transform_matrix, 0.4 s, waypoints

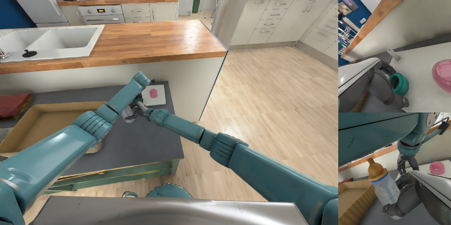R 522 233 61, -12 88 -45, 99 13 -1, 50, tips 16 13 124, 22 78 125, 5 79 125. L 656 222 29, 0 0 -100, -53 -84 0, 76, tips 15 -2 124, 21 -92 125, 4 -92 125. Base. Camera 170 2 561, 58 1 -81, 2 -100 0
right matrix: -0.047 0.991 -0.125 0.522 0.449 0.133 0.884 0.233 0.892 -0.015 -0.451 0.061; gripper: 0.050; thumb: 0.016 0.013 0.124; index: 0.022 0.078 0.125; middle: 0.005 0.079 0.125
left matrix: 0.845 -0.535 0.001 0.656 -0.535 -0.845 0.004 0.222 -0.002 -0.004 -1.000 0.029; gripper: 0.076; thumb: 0.015 -0.002 0.124; index: 0.021 -0.092 0.125; middle: 0.004 -0.092 0.125
base: 0.000 0.000 0.000

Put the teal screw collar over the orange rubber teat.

right matrix: -0.044 0.991 -0.126 0.522 0.450 0.132 0.883 0.233 0.892 -0.018 -0.452 0.059; gripper: 0.035; thumb: 0.020 0.060 0.108; index: 0.020 0.046 0.116; middle: 0.005 0.061 0.120
left matrix: 0.845 -0.535 0.001 0.656 -0.535 -0.845 0.004 0.222 -0.001 -0.004 -1.000 0.029; gripper: 0.065; thumb: 0.015 -0.007 0.125; index: 0.021 -0.085 0.125; middle: 0.004 -0.085 0.125
